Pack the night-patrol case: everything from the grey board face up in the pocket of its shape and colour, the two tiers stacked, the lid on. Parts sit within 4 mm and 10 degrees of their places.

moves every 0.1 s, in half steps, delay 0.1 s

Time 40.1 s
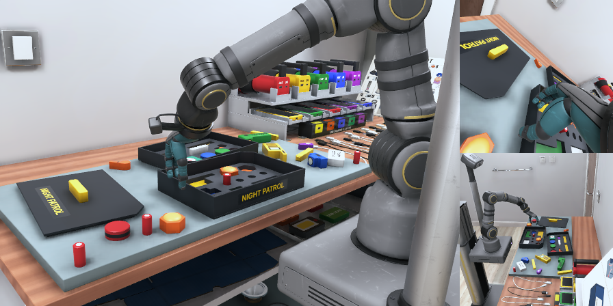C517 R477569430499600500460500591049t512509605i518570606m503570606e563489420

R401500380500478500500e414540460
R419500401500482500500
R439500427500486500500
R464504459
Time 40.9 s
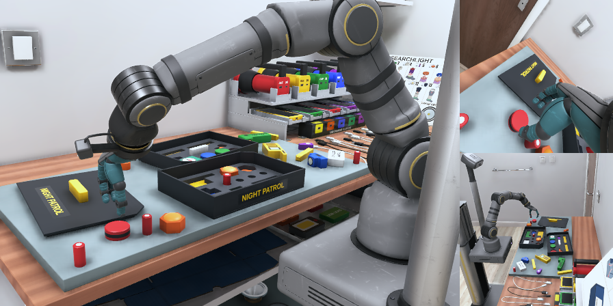C517 R457571406501600500447500585049t512509605i518570606m503570606e543499411

hold
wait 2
R502514502
R502528502
R502538502
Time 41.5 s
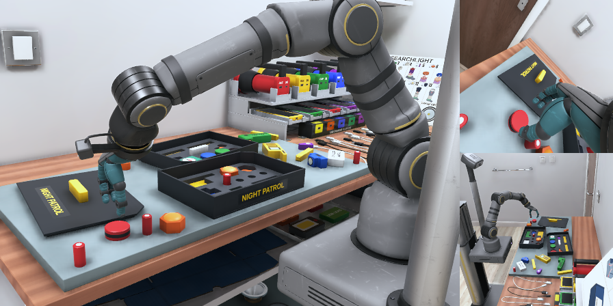C517 R457571406500600500447500585049t512509605i518570606m503570606e543499411

R502538504
R502534502
R502528502t500504500i500498500m501497500
R502522502t500506500i500496500m501495500
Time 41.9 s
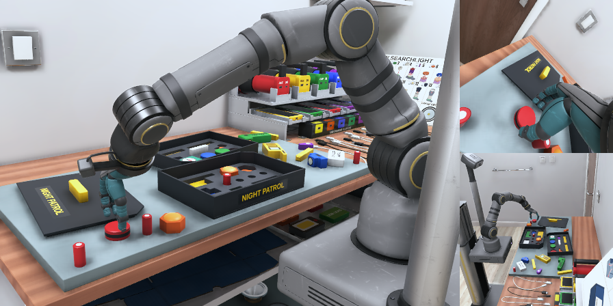C517 R457578406500600500447500585049t512509605i518570606m503570606e542500410

R500516502m500495500
Rt500505500i500495500m500494500
Rt500504500i500494500m500494500
Rt500504500i500494500m500494500
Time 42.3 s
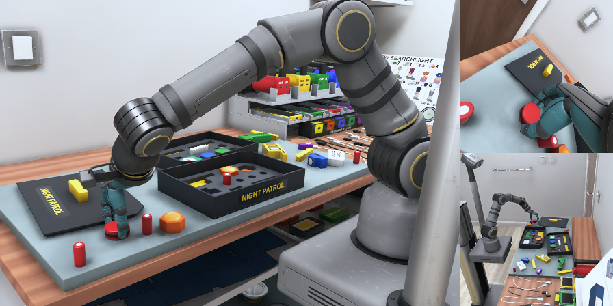C517 R457581406500600500447500585039t512514605i518566606m503565606e541501410

R502496502t500502499i500497499m500499499
R503484506t501508499i499495499m500499499
R505468512t501514497i499493498m500497498
R515442535t501515497i499491498m500496499
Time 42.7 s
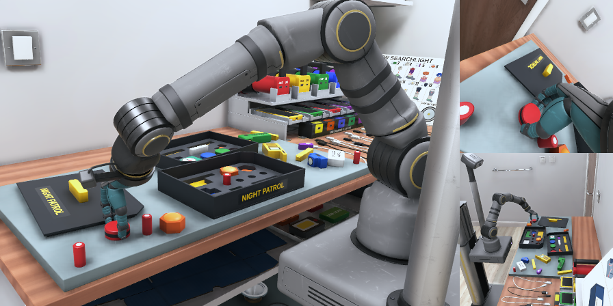C517 R457581406500600500447500585037t512514605i518563606m503563605e541501410

R528426562500498500500t501515497i500490498m500495499
R541432599
R554454626
R561478643500498500500
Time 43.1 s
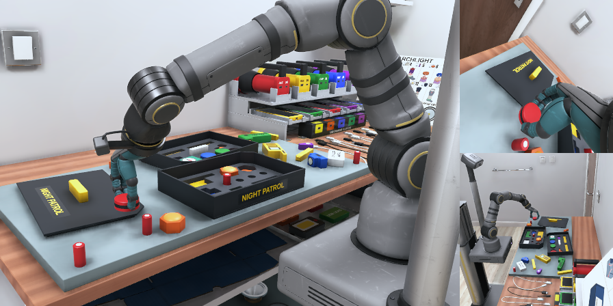C517 R461570415500600500446500584035t512516604i518563605m503563605e549495415

R564492651
R564498651
R564500651
R566500651500498500500
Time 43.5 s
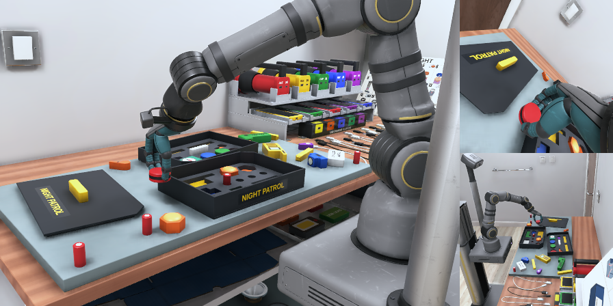C517 R471567440500600500445500583035t512516604i518563605m503563605e561490421

R566498653
R564498653
R564498653
R564500651502498500500
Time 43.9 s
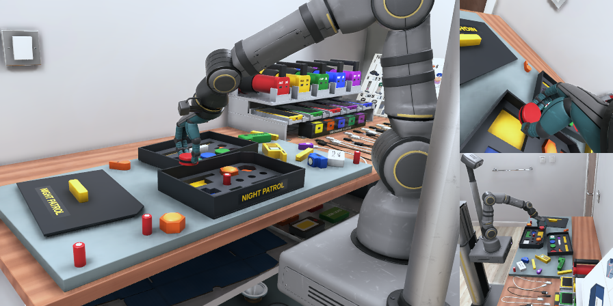C517 R483567466500600500444500583035t512516604i518563605m503563605e568488424

R564498653
R564498653
R564500653500498500500
R564500651
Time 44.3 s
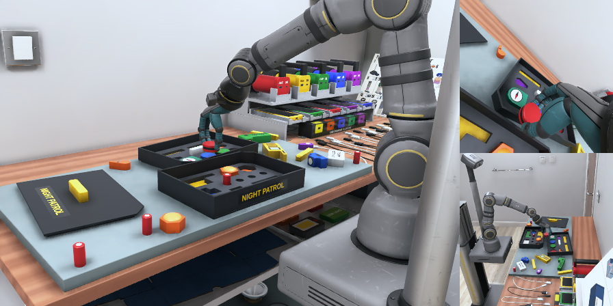C517 R493567492500600500443500582035t512516604i518563605m503563605e567489429

R561502643
R553516624502498500500
R543534599
R528544562
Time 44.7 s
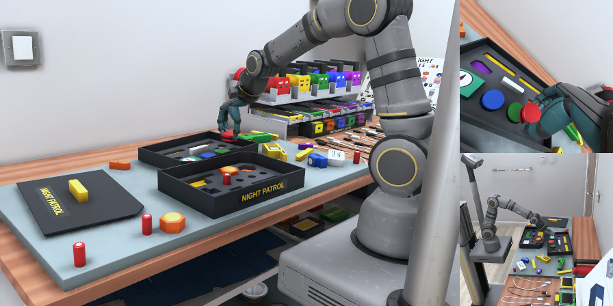C517 R504568517500600499443500582035t512516604i518563605m503563605e563492438

R515544533
R505530512
hold
hold
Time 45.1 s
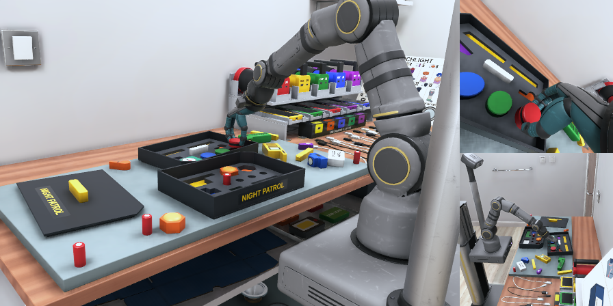C517 R508575526500600500442500582035t512516604i518563605m503563605e561494445

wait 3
R500500500
R502504500498498498500
R502508500498498496500
R502512502
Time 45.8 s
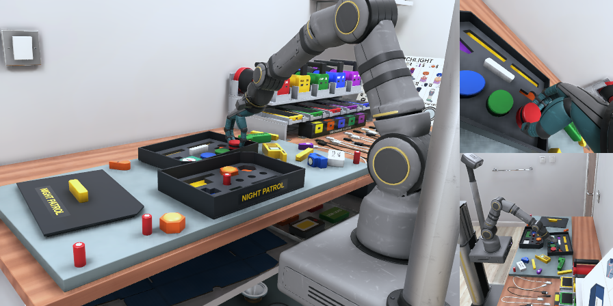C517 R508576525500600500442500582035t512516604i518563605m503563605e561495445

R500512502
R500512502
R500510500
hold
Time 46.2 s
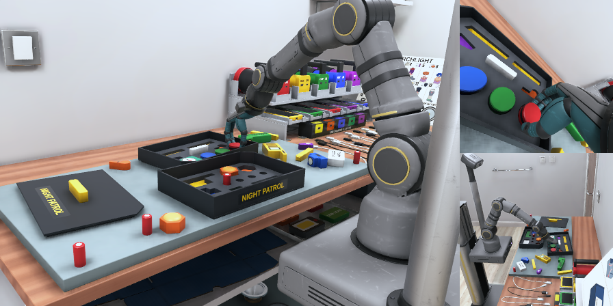C517 R508578526502600499442501581035t512516604i518563605m503563605e560495446

hold
Rt500511498i499493499m500496499
R500500502t500504500i500498500m500499500
Rt500499500i500501500m500501500
Rt500499500i500501500m500502500
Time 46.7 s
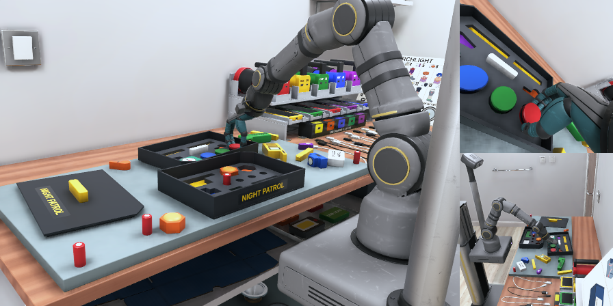C517 R508578525501600499442501581036t512515604i518563605m503563605e560495446

Rt500499500i500502500m500502500
R500496500t500498500i500503500m500503500
R500484500t500497500i500503500
R502468500500498500500t501504500i500497500m500497500
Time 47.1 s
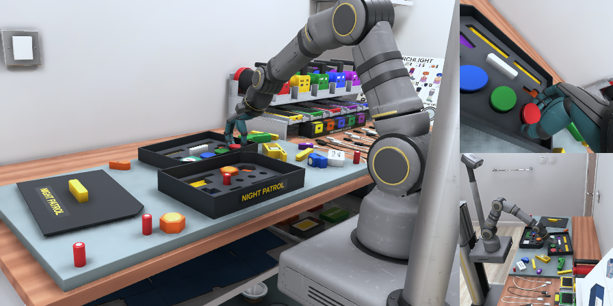C517 R508578525502600499442501581041t512513605i518566605m503565605e560495446

R512458501500496500500t501506500i499495500m500495500
R526458502500492502500t501506500
R555470503502488502500t500505500i500495500m500495500
R581484503502480504500i500497500m500499500
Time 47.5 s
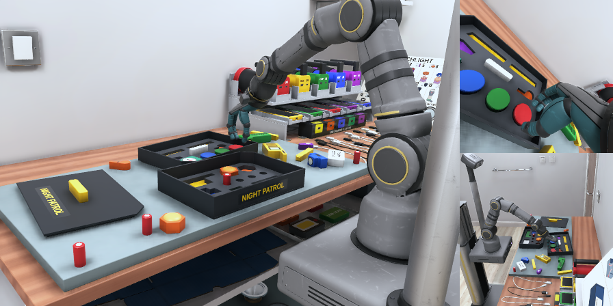C517 R510572526501600500439501580032t513517605i517562605m503561605e562494444

R609496502504474504500t500508498i500494499m500497499
R627500505505470506500t500501500i500499500m500499500
R639500506505466506500t500505499i500496499m500497499
R639500506505466506500t500498501i500501501m500500501
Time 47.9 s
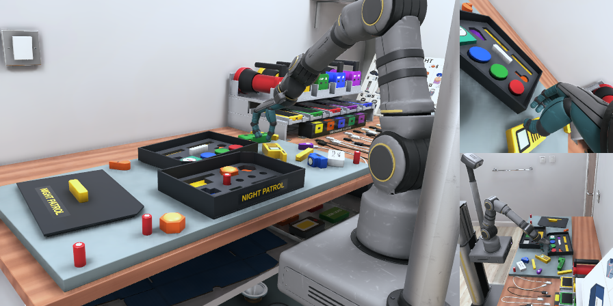C517 R529571526498600502428497570024t513522604i518557605m503559605e572491442

R627500505504468504500i500501500
R609498504504472504500
R581500503502478502500
R554500501500486502500
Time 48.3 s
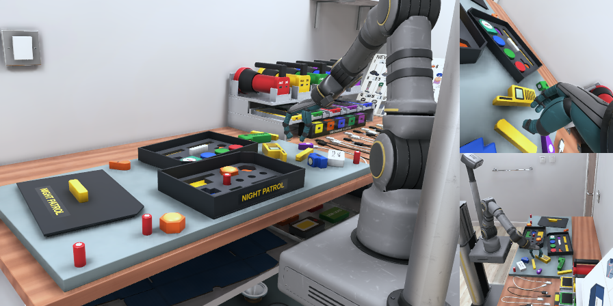C517 R550570527495600504417493555025t513521605i518558605m503559606e578491443

R528502501m500500499
R512500501
hold
hold
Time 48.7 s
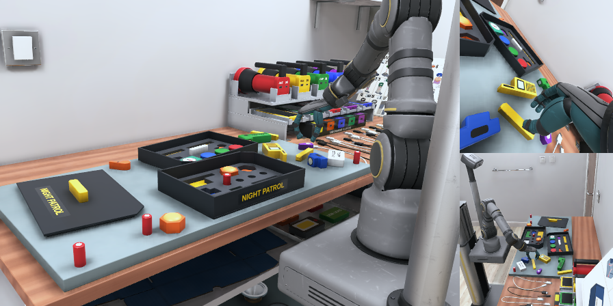C517 R555571527494600504415493551026t513520605i518558605m503559605e580491444

hold
R498516500
R498530500
R498542500
R500540500
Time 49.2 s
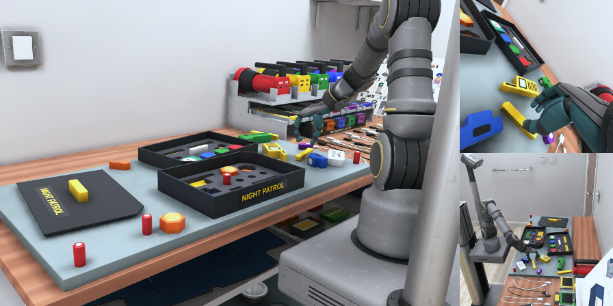C517 R555574527494600504415493551026t513520605i518558605m503559605e580492445

R500536500
R500530500t500504500i500498500m500498500
R500524500t500506500i500496500m500496500
R500516500i500496500
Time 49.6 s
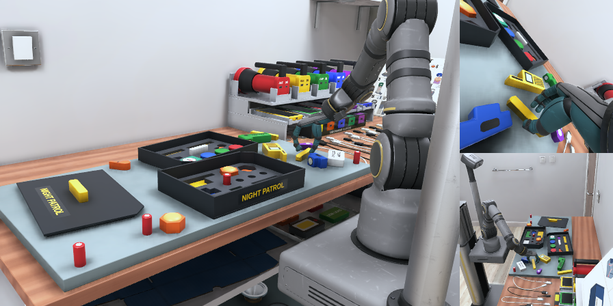C517 R555580527494600503415493552024t513522605i518557605m503558605e580493448

Rt500505500i500496500m500496500
R498504502t500505500i500496500m500496500
Rt500505500i500496500m500496500
R498498500t500501499i500499500m501500500
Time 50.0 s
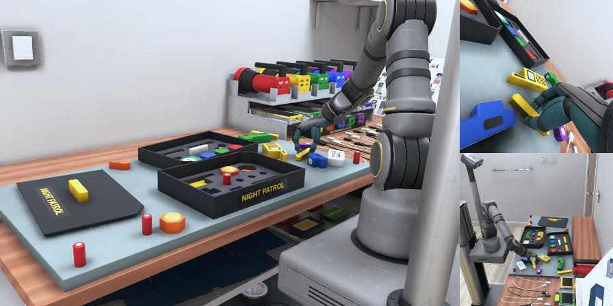C517 R555581527494600504415493552014t513527605i518553605m503554605e580493449

R496486500t500506498i500497499m500500499
R488468499t501512496i500494498m500498499
R463444495t501515495i500492497m500496498
R433432490500502500500
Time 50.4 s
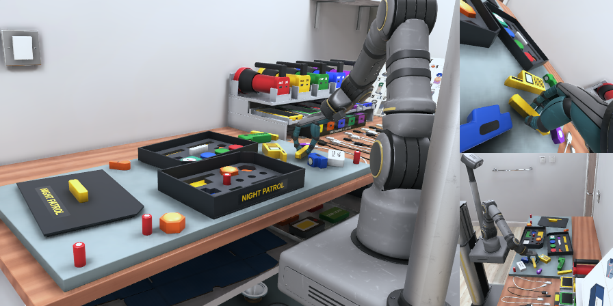C517 R554578527494600503415493552013t513528604i518553605m503554605e580493448

R394442483500504500500i499492497m500495498
R364464480500506500500t502513496
R345486476500508500500
R337496475500508500500
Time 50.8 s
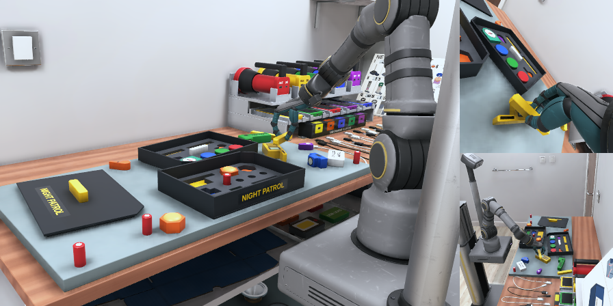C517 R536569524495600504416493554012t513528604i518553605m503553605e577491442

R335498475500508500500
R335498475500508502500
R335500475500508502500
R337500475500508502500
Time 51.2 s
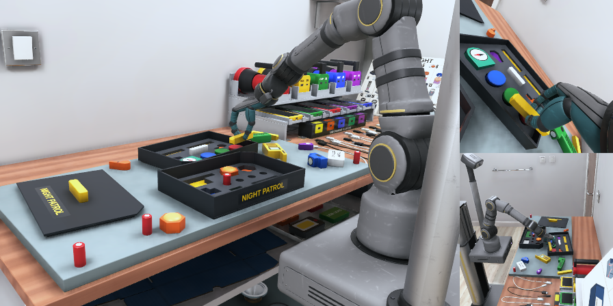C517 R507569519495600504419494558012t513528604i517553605m503553605e570492443

R337500475500508502500
R339500474500508502500
R353510477
R376522481500506500500
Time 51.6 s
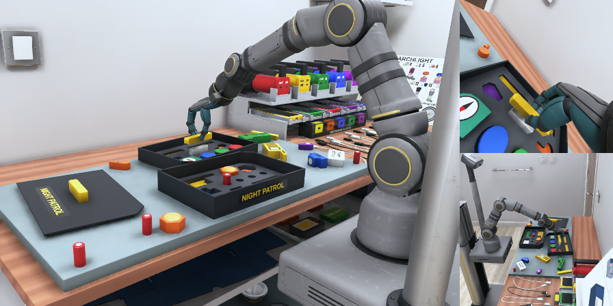C517 R479569515495600504421493561012t513528604i517553605m503553605e557496446

R415536488
R449538493
R478528496
hold
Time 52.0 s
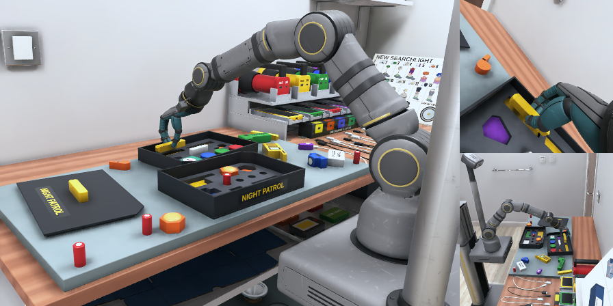C517 R464575512495600504422494563012t513528604i517553605m503553605e544503447

hold
R502500502
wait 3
R502500502
R504500502
R504502502498500500500
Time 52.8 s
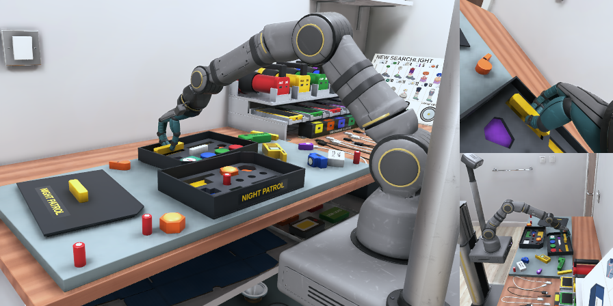C517 R464576512495600504422493563012t513528604i517553605m503553605e543504447

hold
R502504502
R500506500
R502510500502500502500
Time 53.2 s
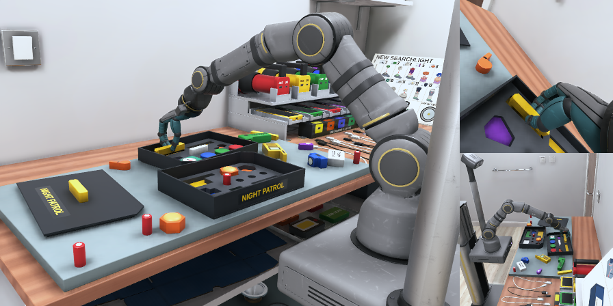C517 R464577512495600503422494563012t513528604i517553605m503553605e544504447

R502510498505500506500
R504508500
R504504500504500504500t500513496m501496499
R502502500502500502500
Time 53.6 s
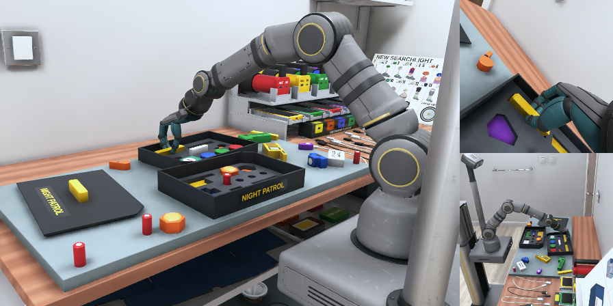C517 R464578512493600505423491563012t513528604i517553605m503553605e544504447

hold
hold
hold
Rt500506498i500495499m500498499
R502500502t501500500i500499500m500499500
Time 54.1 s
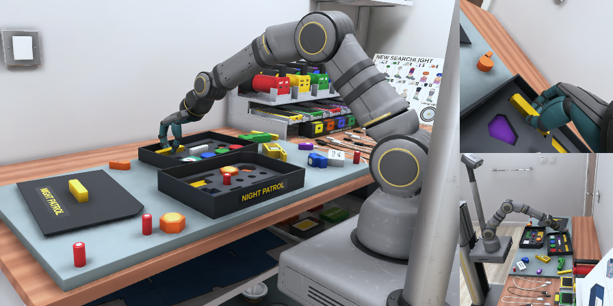C517 R464578512492599506423490563012t512529604i517553605m504554605e544503447

Rt500499500i500501500m500501500
Rt500498500i500502500m500502500
Rm500502500
R500498500
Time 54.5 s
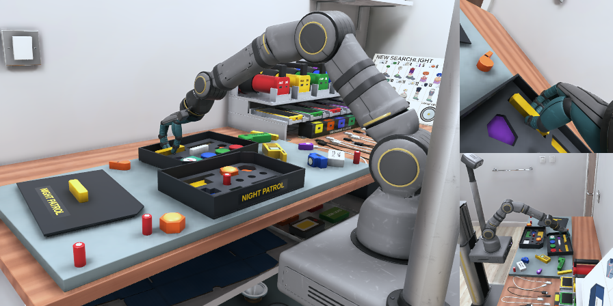C517 R465578512492599506423490563015t513527604i518555605m504555605e544503447

R498484498t500498500m500502500
R491470495498502500500
R476458480498510498500t500498500m500501500
R457460464496520496500t500495500i500502500m500502500
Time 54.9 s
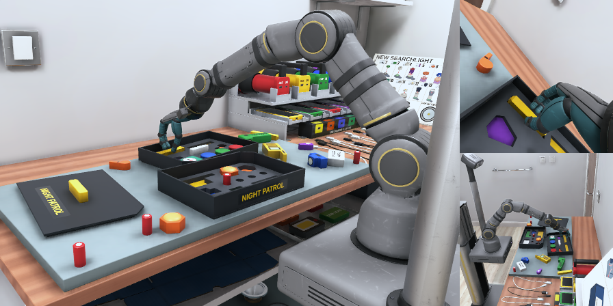C517 R464576512492599506423490563018t513526604i518556605m504557605e545503446

R430472440495532492500t500491500i500507500m500506500
R413486424493540493500m500505500e417546427
R404494414493542493500
R410498420493540495500
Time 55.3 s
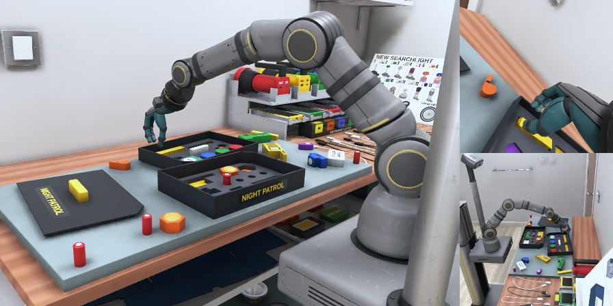C517 R454571503496600504433495574030t512519604i518561605m504561605e536506437

R432500438495530494500
R456500460496522496500
R478500480
hold
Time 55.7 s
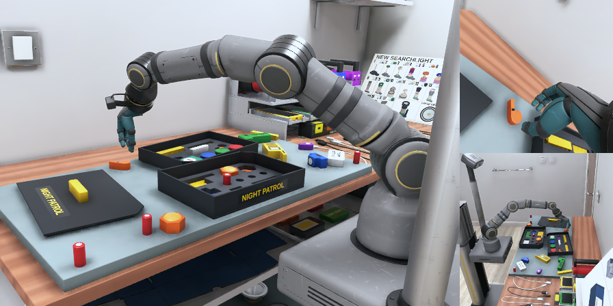C517 R441571491500600501450499586033t512517604i518562605m504562605e525517430

hold
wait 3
R502498504
hold
hold
